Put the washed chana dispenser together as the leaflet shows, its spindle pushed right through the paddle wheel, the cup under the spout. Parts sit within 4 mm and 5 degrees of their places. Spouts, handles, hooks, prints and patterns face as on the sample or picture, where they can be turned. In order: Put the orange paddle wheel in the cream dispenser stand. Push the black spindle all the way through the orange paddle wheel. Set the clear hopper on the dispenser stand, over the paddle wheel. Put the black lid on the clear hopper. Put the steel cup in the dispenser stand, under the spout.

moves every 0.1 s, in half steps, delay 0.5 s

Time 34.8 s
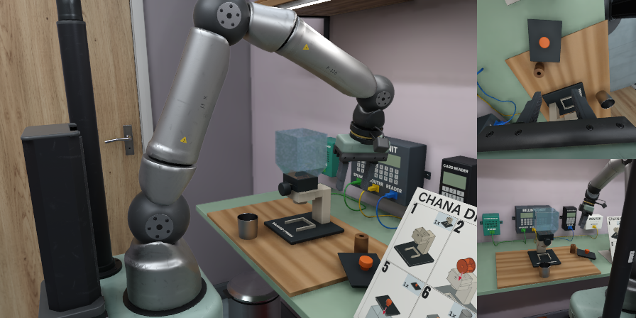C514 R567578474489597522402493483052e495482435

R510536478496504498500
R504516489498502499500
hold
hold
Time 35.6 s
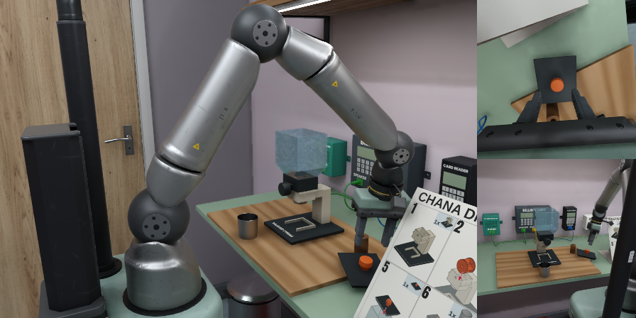C514 R574604459490598517401491494052e512489433

R493542508497502496500
R495540509
R497534505
R497528505
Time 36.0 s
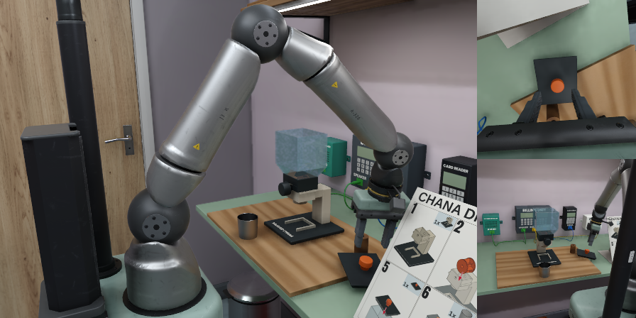C514 R574606459491598517401492495052e512489434

R498522504
R499514502
hold
hold
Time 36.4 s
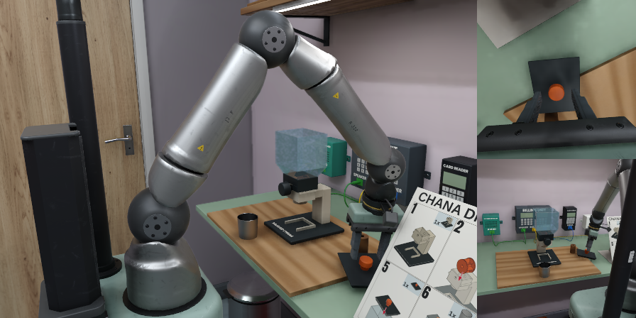C514 R573614461492598515400493496052e515492435

R500498500500500500473
hold
R500500500
hold
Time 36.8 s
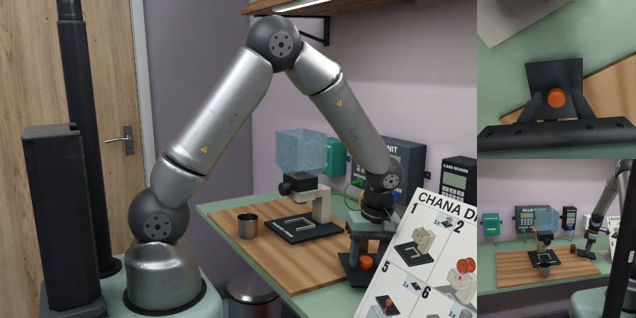C514 R573618462492598516400493495052e518494436

hold
hold
R500484500
R498462499
R496436498
